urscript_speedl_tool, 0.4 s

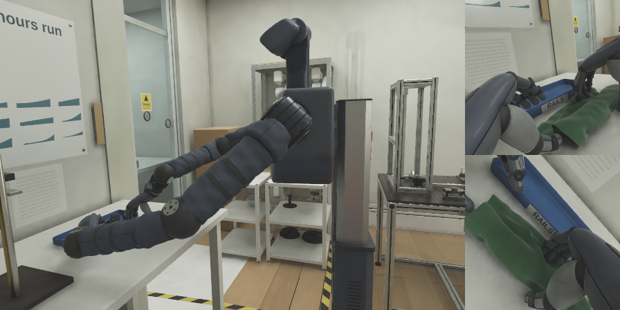R -363 406 1073, -2 100 1, -99 -2 16, 58, tips 15 10 124, 21 83 125, 4 82 125, -13 82 122, -28 82 110. L -433 380 955, 12 64 76, 56 58 -58, 57, tips 18 -11 125, 21 -83 126, 4 -83 125, -13 -84 121, -28 -86 109. Base. Camera 421, -1 14 99, 100 4 0

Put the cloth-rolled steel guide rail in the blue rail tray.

speedl(in_tool([0.001, 0.001, -0.009, 0.00, 0.00, 0.00]), a=5) # right
rq_move(102) # right
set_thumb([-0.001, 0.011, 0.002]) # right
set_index([0.000, -0.002, 0.001]) # right
set_middle([0.000, 0.000, 0.000]) # right
set_ring([0.000, 0.000, 0.000]) # right
set_little([0.000, 0.000, 0.000]) # right
speedl(in_tool([0.016, -0.003, -0.024, -0.25, -0.29, -0.12]), a=5) # left
rq_move(101) # left
set_thumb([0.000, 0.000, 0.000]) # left
set_index([0.000, 0.000, 0.000]) # left
set_middle([0.000, 0.000, 0.000]) # left
set_ring([0.000, 0.000, 0.000]) # left
set_little([0.000, 0.000, 0.000]) # left
set_base([0.000, 0.000, 0.000])
